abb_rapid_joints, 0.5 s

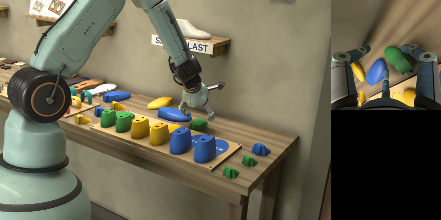R joints 18 26 113 110 20 50, 563 -112 61, 64 10 -76, -75 -12 -65, 79, tips 0 -47 147, 41 24 147, -41 24 146. Torso joints 205. Base. Camera -596 -747 552, 77 53 -35, 57 -82 3
MoveAbsJ [17.6,26.1,113.2,109.9,20.2,50.4], vmax, fine, tool0;
g_MoveTo 79.0;
Set_thumb [0.0,-47.4,146.5];
Set_index [41.1,23.6,146.7];
Set_middle [-41.4,23.7,146.3];
Set_torso [205.0];
Set_base [0.0,0.0,0.0];

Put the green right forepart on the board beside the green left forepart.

MoveAbsJ [17.5,30.2,113.2,119.7,21.9,40.1], vmax, fine, tool0;
g_MoveTo 79.1;
Set_thumb [0.0,-47.6,146.5];
Set_index [40.7,23.2,146.8];
Set_middle [-41.4,23.8,146.2];
Set_base [0.2,0.0,0.0];
